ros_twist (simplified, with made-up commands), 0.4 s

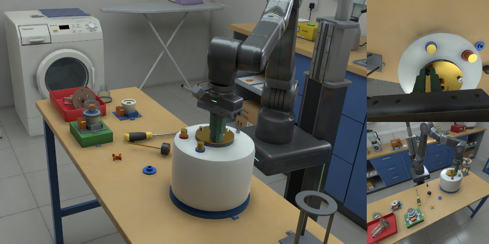R 501 306 213, 0 0 -100, 40 -92 0, 9. Camera 1012 1150 698, -40 -82 -42, -91 42 5

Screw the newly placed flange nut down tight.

twist: {linear: {x: 0.000, y: 0.000, z: 0.000}, angular: {x: 0.00, y: 0.00, z: -1.32}}
gripper: {position: 0.000}
